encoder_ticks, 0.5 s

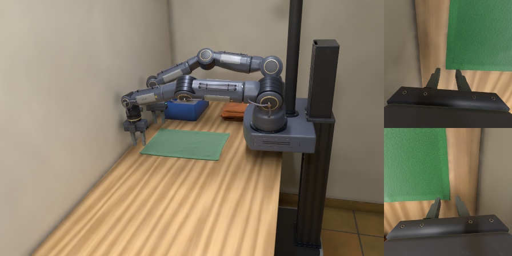R joints 1 83 21 35 -43 75 -67, 659 -119 56, -8 1 -100, 100 -6 -8, 36. L joints 2 85 21 26 -42 78 -80, 674 148 57, -8 0 -100, -100 6 8, 38. Torso joints 574. Base. Camera 47 1543 809, 23 -88 -41, -97 -23 -5
2060,2988,2291,2443,1564,2896,1285,36,2068,3021,2284,2343,1573,2938,1141,38,574,0,0,2048

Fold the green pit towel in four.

2066,3008,2286,2442,1562,2876,1285,36,2071,3041,2279,2345,1572,2915,1146,38,574,0,0,2048
